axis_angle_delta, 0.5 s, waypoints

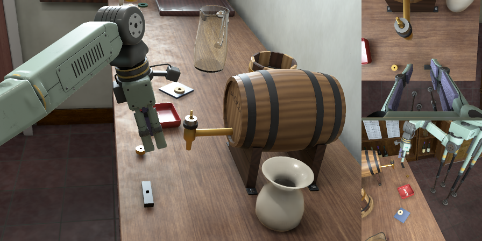R 693 -159 126, 25 -7 -96, -29 -96 0, 41. Camera 387 -866 637, 39 76 -52, 90 -43 6

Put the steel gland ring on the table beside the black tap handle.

position: 6.4 1.8 3.7; rotation: 0.25 -0.61 0.75 0.1
